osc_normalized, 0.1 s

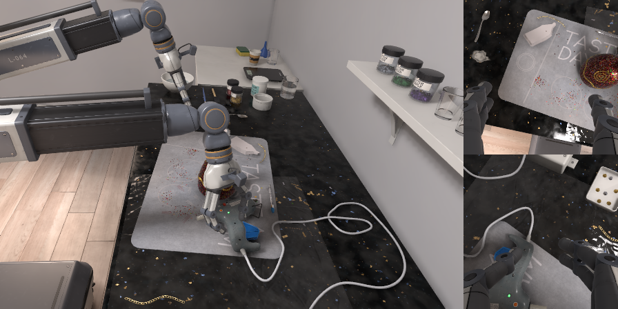R 743 -184 119, 22 -36 -91, -85 -52 0, 49, tips 0 -34 145, 12 32 146, -12 32 146. L 632 254 232, 36 7 -93, 15 -99 -2, 126, tips 0 75 146, 12 -74 147, -12 -74 147. Camera 617 -738 690, 16 81 -56, 99 -11 11

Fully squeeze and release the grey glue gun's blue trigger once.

[-0.079, -0.021, 0.042, 0.000, 0.000, 0.000, 0.22, 0.000, 0.000, 0.000, 0.000, 0.000, 0.000, 0.000, 0.000, 0.000, 0.000, 0.000, 0.000, 0.000, 0.000, 0.000, -0.99, 0.000, 0.000, 0.000, 0.000, 0.000, 0.000, 0.000, 0.000, 0.000]
